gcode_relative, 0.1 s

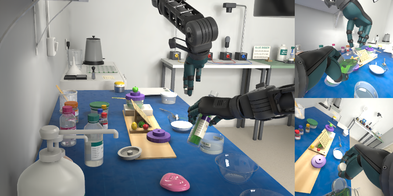R 297 -62 210, 0 0 -100, -21 -98 0, 23, tips 15 23 125, 24 62 125, 6 61 125, -10 43 55. L 269 23 137, 5 -68 -74, -90 29 -33, 34, tips 11 -22 124, 21 -70 125, 4 -72 125, -12 -72 121. Base. Camera 584 889 433, -15 -96 -25, -99 14 3

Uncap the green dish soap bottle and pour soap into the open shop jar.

T1 G91 G1 X0.0 Y0.0 Z0.0 A0.0 B0.0 C0.0 S7.8
T2 G91 G1 X0.9 Y0.9 Z-10.8 A3.6 B-3.5 C-0.7 S18.6
T2 M100 (index) -0.5 1.7 0.0
